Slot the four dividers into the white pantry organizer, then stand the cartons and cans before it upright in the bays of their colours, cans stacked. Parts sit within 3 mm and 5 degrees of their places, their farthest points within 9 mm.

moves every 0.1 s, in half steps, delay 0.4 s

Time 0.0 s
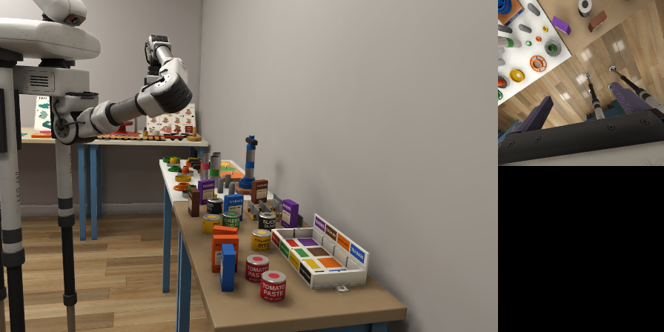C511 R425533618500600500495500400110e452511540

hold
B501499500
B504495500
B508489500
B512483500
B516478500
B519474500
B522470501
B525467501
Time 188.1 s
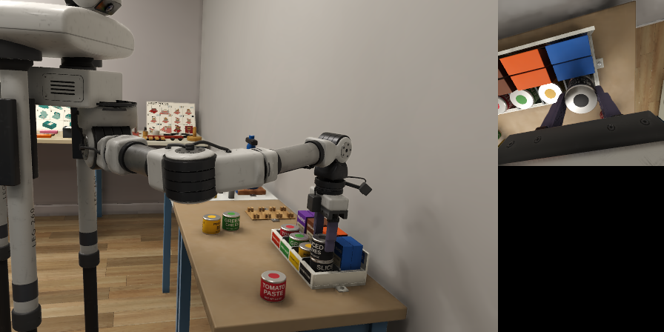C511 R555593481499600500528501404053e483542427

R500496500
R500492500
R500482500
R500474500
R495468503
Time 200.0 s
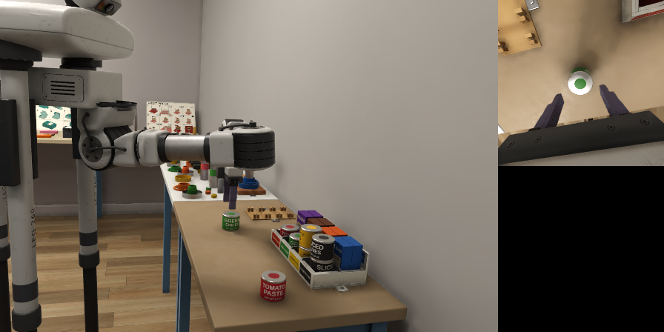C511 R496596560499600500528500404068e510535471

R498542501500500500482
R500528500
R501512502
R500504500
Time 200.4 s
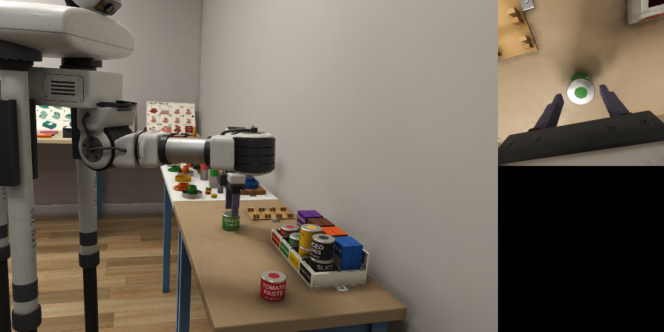C511 R498604560499600500528500404068e511539471

hold
hold
R500492500
R501480497
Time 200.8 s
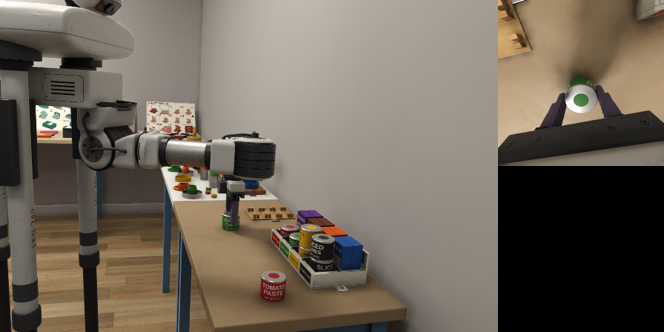C511 R497608560499600500528500404053e511541472

R506470491
R515466483
R533464467
R548466450
R558468436
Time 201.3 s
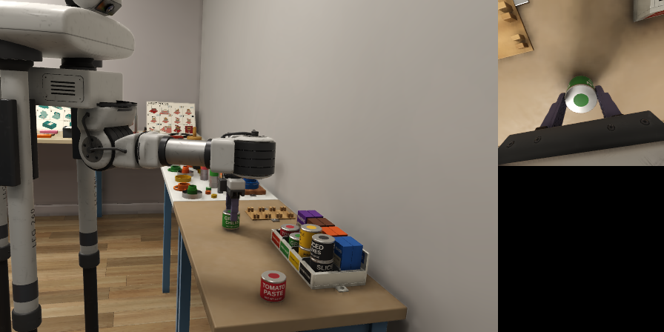C511 R498605560499600500528500404053e511540471

R562472431
R564474430e470496439
R566474429e469502441
R566474429e469496449
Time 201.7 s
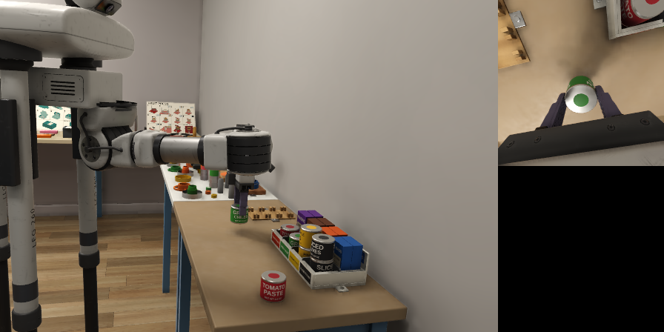C511 R505598551499600500528501404053e508536463

R564476430
R564478430
R564480430
R560486435
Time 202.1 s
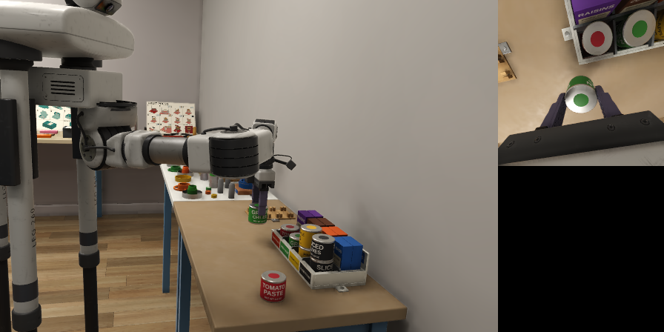C511 R519592536499600501528501404053e501535449

R552492445
R537500462
R522506479
R509506492
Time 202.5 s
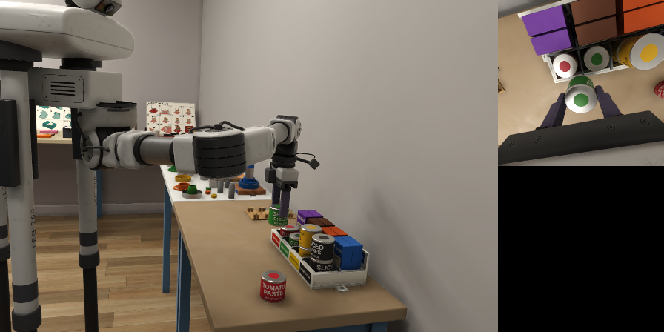C511 R533588521499600500528501404053e495534440

hold
hold
hold
hold
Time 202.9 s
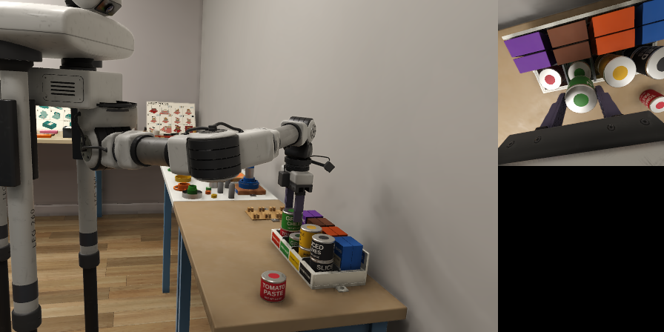C511 R540588513499600500528500404053e493535437

R507502503
R515504505
R523510506
R524514508
R519516507
R509518503
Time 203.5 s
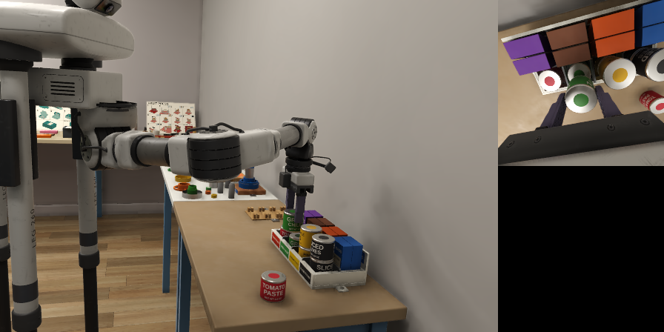C511 R541589514499600500528500404053e493535438

R503514501
R500508500
hold
hold
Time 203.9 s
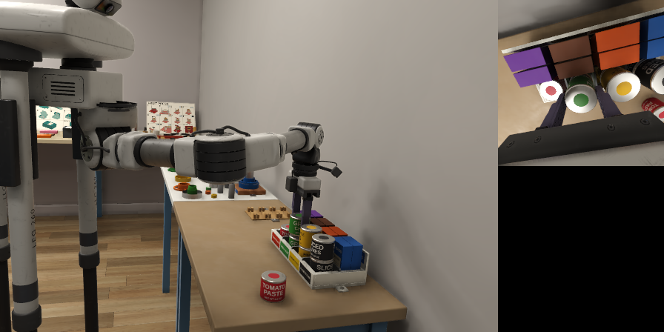C511 R545592515499600500528500404053e495536440

R500504500500500500510
R500504500500500500504
hold
hold
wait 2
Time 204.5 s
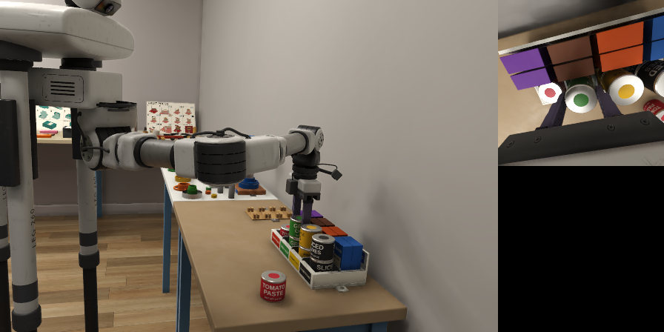C511 R545593515499600500528500404053e495537441

hold
hold
R500496500
R500492500
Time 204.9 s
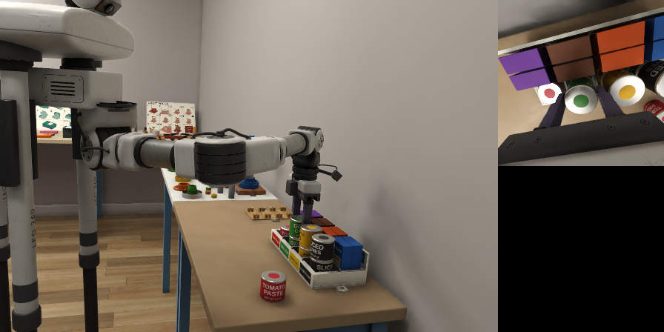C511 R545594515499600500528500404057e495537441

R500484500
R500474500
R499464498
R497460495500500500511
R492470477
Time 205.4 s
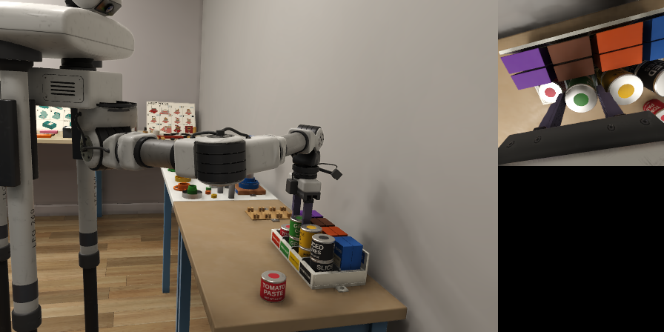C511 R545593515499600500528500404057e495537441

R485486455
R476502430
R468512414
R465518406
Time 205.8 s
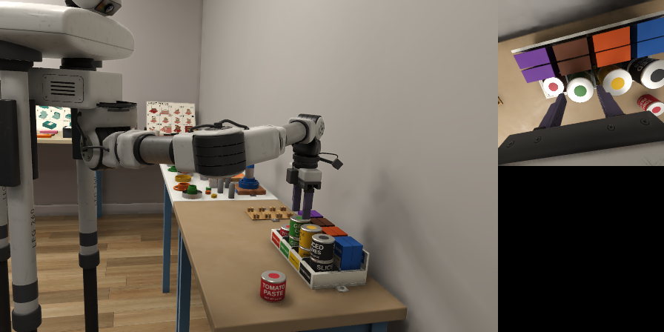C511 R545585514499600500528500404057e495533440

R466520403
R466522403
R464524404
R464524404
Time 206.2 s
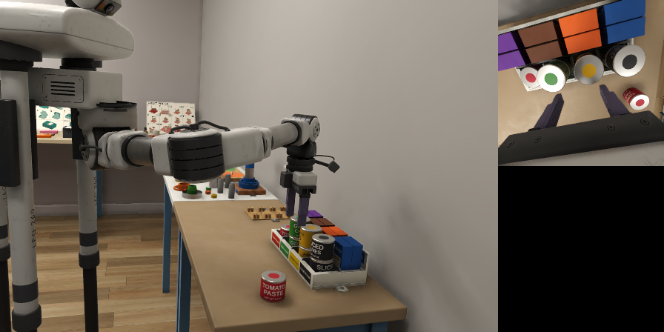C511 R539586498500600500528500404068e485534430

R465524406
R468522411
R471518423
R480512444
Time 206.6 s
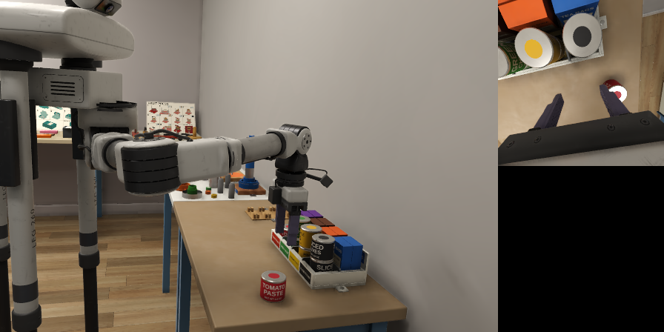C511 R531591478500600501528501404068e469537417

R487508465
R495504484
R499502496499502498500
hold
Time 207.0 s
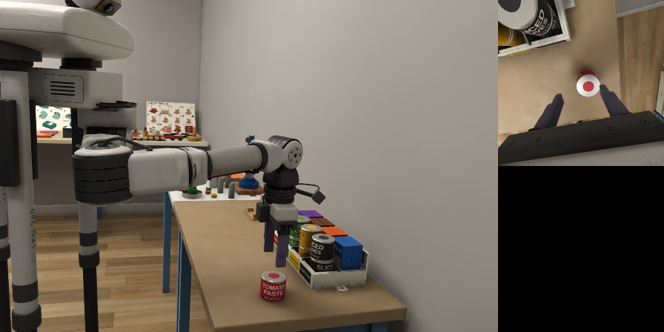C511 R524595460499600501528501404068e452540409

R500500500500500500500
hold
hold
hold
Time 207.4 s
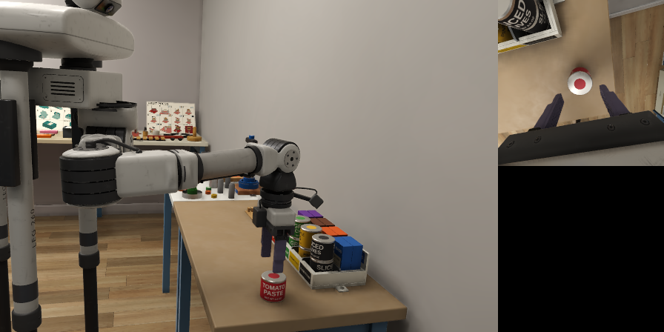C511 R523596457500600500528500404068e448541408

R507508503
R513520506
R512530504
R504538499
R500540500
R500540500500500500481e501530502
